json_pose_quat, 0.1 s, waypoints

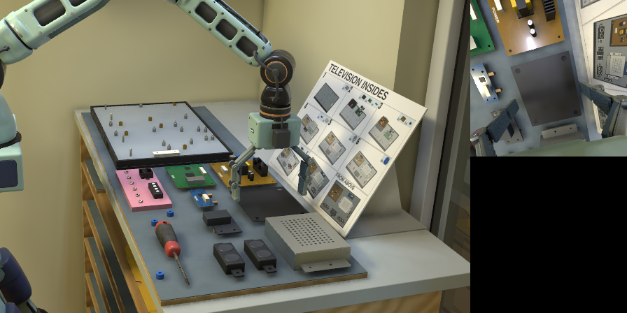R 597 -175 36, 0 0 -100, 100 -1 0, 138. Base. Camera 53 -1458 644, 32 88 -35, 95 -32 4
{"arm": {"position": [0.597, -0.175, 0.036], "rotation": [0.002, -0.709, -0.705, -0.001], "gripper": 0.138}, "base": [0.000, 0.000, 0.000]}

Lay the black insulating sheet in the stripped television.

{"arm": {"position": [0.596, -0.175, 0.023], "rotation": [0.002, -0.713, -0.702, -0.001]}, "base": [0.000, -0.001, 0.000]}
